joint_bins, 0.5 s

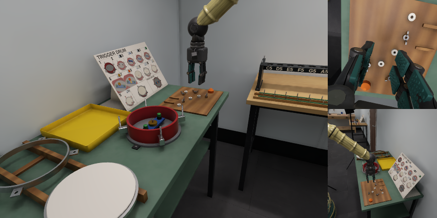R joints 146 15 -6 96 -12 -48 -86, 762 -407 118, 0 1 -100, 99 -17 0, 40. Torso joints 527. Base. Camera 490 482 417, 41 -80 -44, -90 -43 -6

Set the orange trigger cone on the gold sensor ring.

132 154 108 122 114 126 106 90 128 128 128 128
